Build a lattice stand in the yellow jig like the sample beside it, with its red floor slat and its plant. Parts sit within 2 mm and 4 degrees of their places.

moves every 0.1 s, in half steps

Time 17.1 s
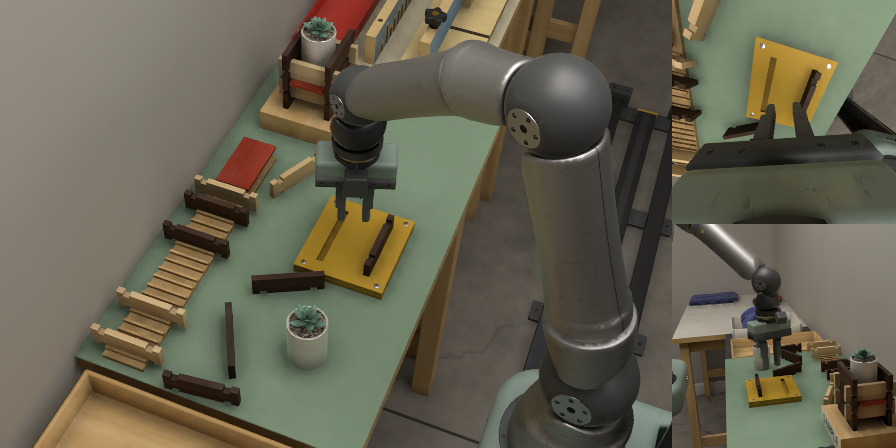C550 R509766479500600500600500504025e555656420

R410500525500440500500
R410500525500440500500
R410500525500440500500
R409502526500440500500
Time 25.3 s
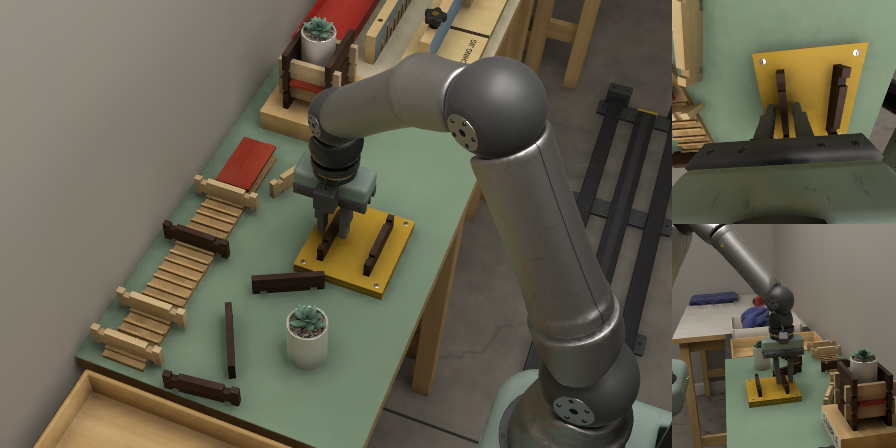C550 R505778482500600500593500463025e543662424

R498460501500492500500
R496446501500472500500
R484446506500454500500
R463464519500444500500
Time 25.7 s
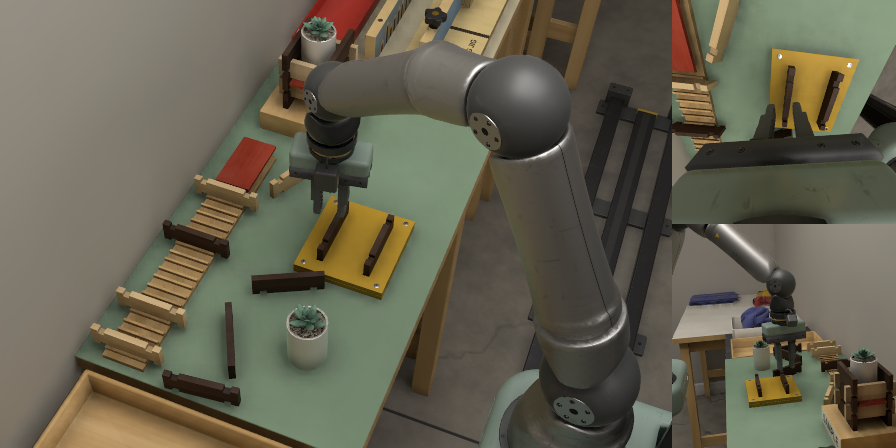C550 R502767483500600500599500488025e548659422

R444484527500442500500
R437494528500440500500
R438498527500440500500
R437500528500440500500
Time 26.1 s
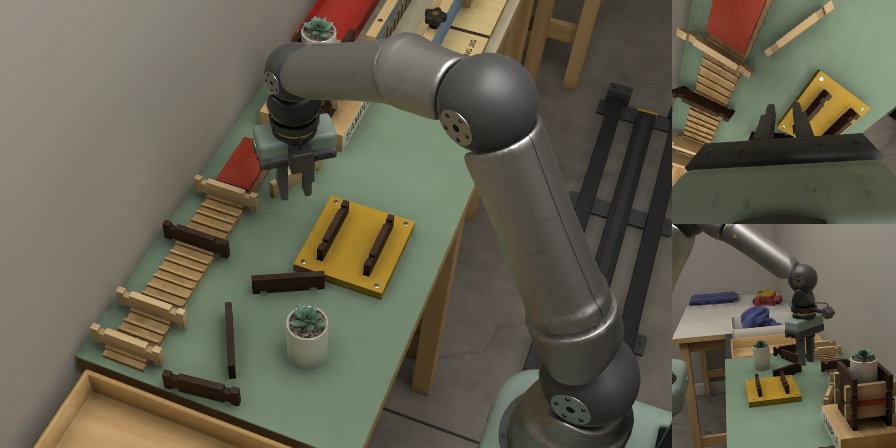C550 R489766490500600500594500533025e542664428

R437502528500440500500
R437502528500440500500
R437502528500440500500
R437502528500442500500
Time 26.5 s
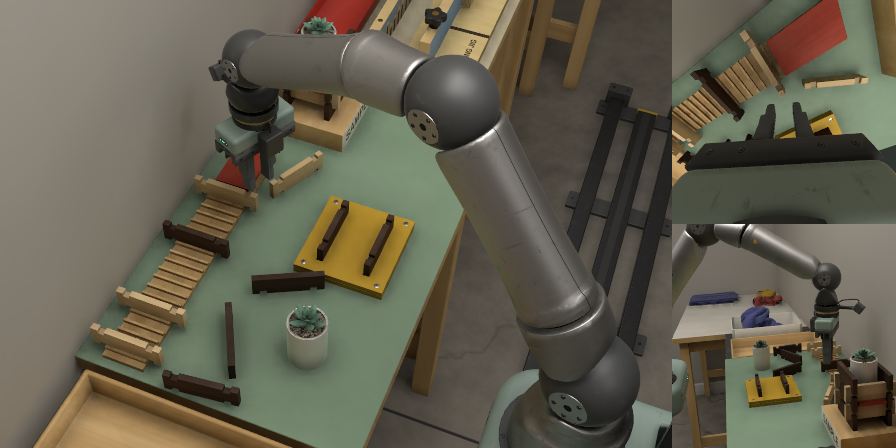C550 R474766496500600500569500572025e534671436

R440504525500444500500
R449508523501450502500
R460512518501460502500
R474514512500474500500
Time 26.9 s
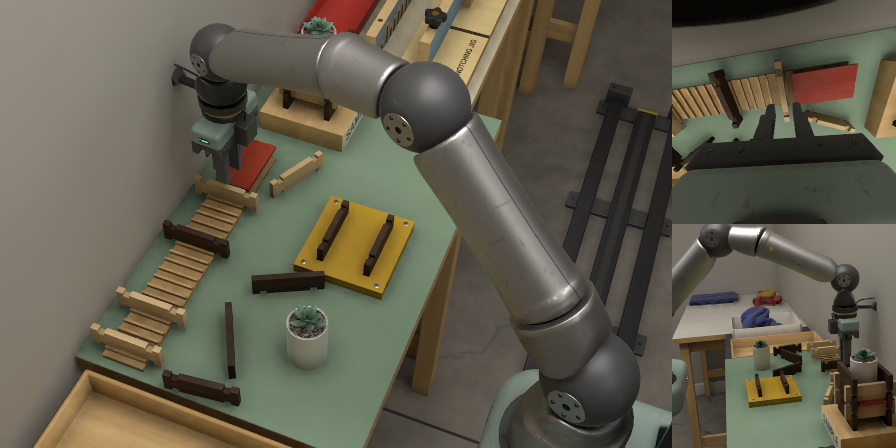C550 R464768500500600500541500591025e528679443

R485514507500486500500
R494512502
R497506500
hold
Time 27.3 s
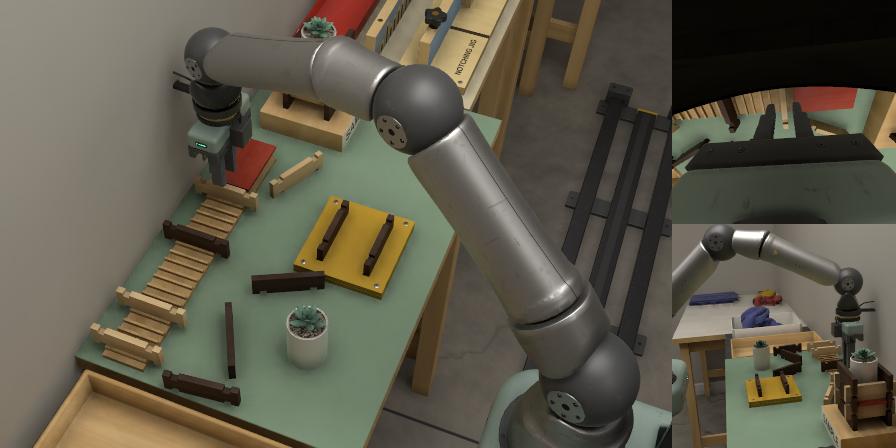C550 R463770501500600500537500593025e527681444

hold
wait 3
R502512499
R502524499
R500532500
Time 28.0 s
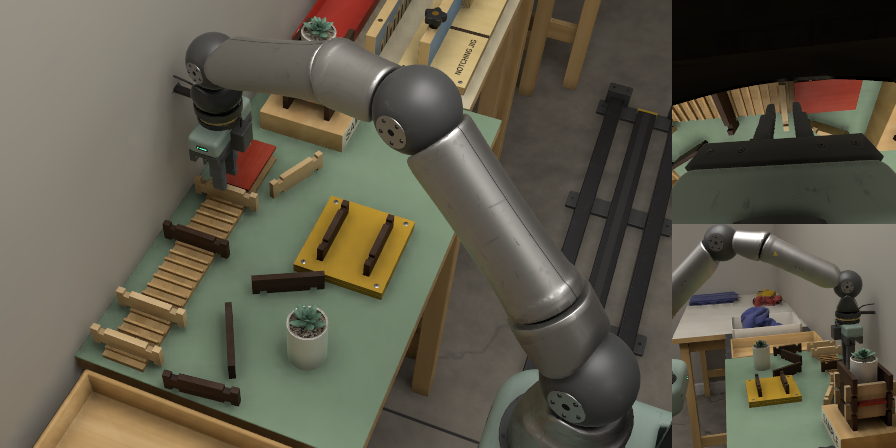C550 R463772501500600500537500593025e526682445

R500534500
R500526500
R500514500
R500506500
